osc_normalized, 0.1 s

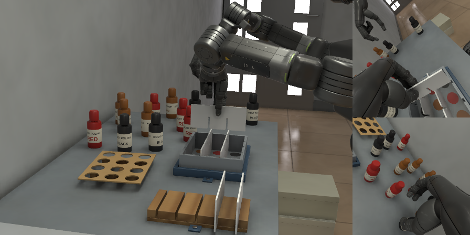R 529 -169 984, 0 0 -100, 98 21 0, 44, tips 15 17 124, 23 76 125, 6 76 125, -10 40 66, -21 39 60. L 544 140 941, -2 -6 -100, 24 97 -6, 0, tips 15 -38 124, 24 -51 126, 6 -51 125, -10 -42 56, -22 -41 51. Base. Camera 767 1329 1243, -9 -96 -26, -100 8 2

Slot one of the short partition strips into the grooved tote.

[0.000, 0.000, 0.000, 0.000, 0.000, 0.000, 0.08, 0.000, 0.000, 0.000, 0.000, 0.000, 0.000, 0.000, 0.000, 0.000, 0.000, 0.000, 0.000, 0.000, 0.000, 0.000, -0.002, -0.007, 0.001, -0.005, -0.002, -0.011, 1.00, 0.000, 0.000, 0.000, 0.000, 0.000, 0.000, 0.000, 0.000, 0.000, 0.000, 0.000, 0.000, 0.000, 0.000, 0.000, 0.000, 0.000, 0.000]
